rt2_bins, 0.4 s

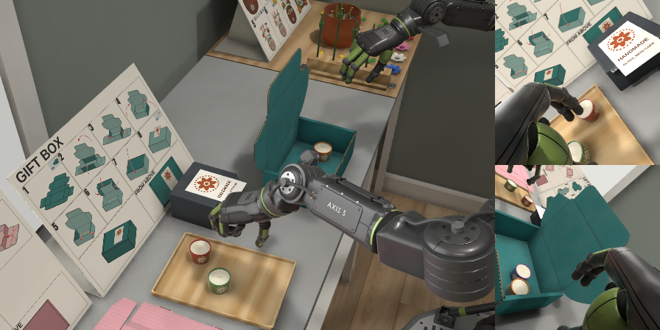R 508 -164 191, 31 18 -93, 57 75 34, 60, tips 15 10 124, 24 84 125, 6 84 125, -10 41 66, -22 39 59. L 585 347 104, 6 0 -100, -100 -1 -6, 61, tips 15 -9 124, 24 -85 125, 7 -84 125, -10 -40 66, -22 -39 60. Base. Camera 265 1055 948, 30 -70 -65, -91 -41 1

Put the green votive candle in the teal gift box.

0 128 129 128 128 128 128 97 128 128 128 128 128 128 128 128 128 128 128 128 128 128 128 143 171 99 128 128 128 92 128 128 128 128 128 128 128 128 128 128 128 128 128 128 128 128 128 128
